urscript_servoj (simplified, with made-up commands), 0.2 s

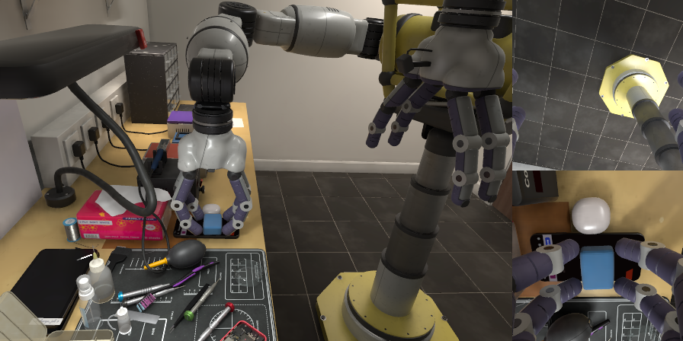R joints 94 19 -102 79 96 -81 -92, 786 -110 35, 0 0 -100, -87 50 0, 46, tips 29 -35 234, 29 36 234, -29 35 234, -29 -35 234. L joints 110 40 -89 123 -69 94 -21, 492 195 264, 0 0 -100, -26 -96 0, 202, tips 29 117 235, 29 -117 234, -29 -117 234, -29 117 234. Torso joints 547. Camera 1090 491 521, -51 -73 -46, -83 55 6
right: servoj([1.6465, 0.3332, -1.7732, 1.3737, 1.6739, -1.4120, -1.5977])
right: rq_move(197)
right: set_thumb([0.029, -0.035, 0.234])
right: set_index([0.029, 0.036, 0.234])
right: set_middle([-0.029, 0.035, 0.234])
right: set_ring([-0.029, -0.035, 0.234])
left: servoj([1.9261, 0.7044, -1.5458, 2.1522, -1.2061, 1.6326, -0.3735])
left: rq_move(0)
left: set_thumb([0.029, 0.117, 0.235])
left: set_index([0.029, -0.117, 0.234])
left: set_middle([-0.029, -0.117, 0.234])
left: set_ring([-0.029, 0.117, 0.234])
set_torso([0.547])

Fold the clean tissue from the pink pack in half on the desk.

right: rq_move(199)
right: set_index([0.029, 0.035, 0.234])
right: set_middle([-0.029, 0.035, 0.235])
right: set_ring([-0.029, -0.036, 0.234])
